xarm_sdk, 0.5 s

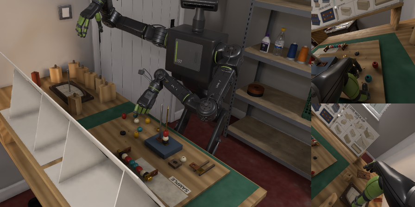R 417 -365 402, 0 0 -100, 100 0 0, 96, tips 15 -12 123, 21 106 124, 4 106 125, -13 107 122, -28 104 102. L 393 -89 41, 10 -33 -94, -96 -27 -1, 23, tips 16 -20 106, 16 -74 108, 7 -43 74, -10 -40 66, -22 -40 59. Base. Camera 1345 712 817, -70 -51 -50, -61 79 5
right.set_servo_cartesian([417.3, -364.7, 401.8, -179.9, 0.0, 90.0])
right.set_gripper_position(850)
right.move_thumb(15.0, -12.0, 123.1)
right.move_index(21.1, 105.6, 124.2)
right.move_middle(3.9, 106.3, 125.3)
right.move_ring(-12.5, 106.7, 121.6)
right.move_little(-28.1, 104.4, 102.2)
left.set_servo_cartesian([392.5, -88.6, 41.4, -179.3, -19.9, -74.6])
left.set_gripper_position(207)
left.move_thumb(16.4, -20.1, 106.1)
left.move_index(16.4, -73.5, 107.6)
left.move_middle(6.6, -43.3, 73.9)
left.move_ring(-10.4, -40.3, 65.6)
left.move_little(-21.8, -39.5, 59.3)
base.move(0.0, 0.0, 0.0)

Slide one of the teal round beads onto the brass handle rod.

right.set_servo_cartesian([417.4, -365.1, 401.6, -179.9, 0.0, 90.0])
left.set_servo_cartesian([394.4, -99.1, 27.0, -179.2, -20.0, -74.7])
left.set_gripper_position(209)
left.move_index(16.5, -73.7, 107.3)
left.move_middle(6.7, -43.6, 73.4)
left.move_ring(-10.4, -40.8, 65.2)
left.move_little(-21.0, -39.5, 58.9)
base.move(0.2, 0.1, 0.0)
